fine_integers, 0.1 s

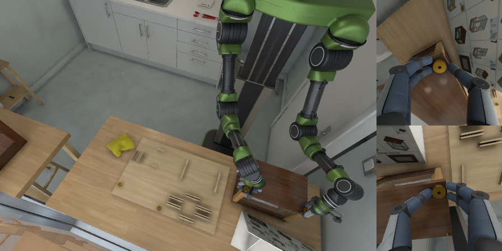R 604 97 1068, 0 -2 -100, -6 -100 2, 27, tips 0 -23 145, 12 21 146, -12 22 146. L 601 390 1069, -1 1 -100, 84 -54 -2, 28, tips 0 24 145, 12 -22 146, -12 -22 146. Base. Camera 983 -137 2038, -53 -14 -83, -34 94 6
60365,9690,106778,31252,-905,30,2661,0,-2264,14485,1151,2063,14562,-1151,2152,14591,60130,38952,106929,-27488,-14922,146,2844,0,2389,14524,1151,-2175,14631,-1152,-2153,14632,0,0,0

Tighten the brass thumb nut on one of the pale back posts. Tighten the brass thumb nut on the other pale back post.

60490,9809,106888,30415,7918,-29,2336,0,-1964,14585,1151,1763,14662,-1152,1852,14691,60208,38913,107016,-22409,-22018,-29,2340,0,1989,14524,1151,-1775,14631,-1151,-1753,14632,15,10,2
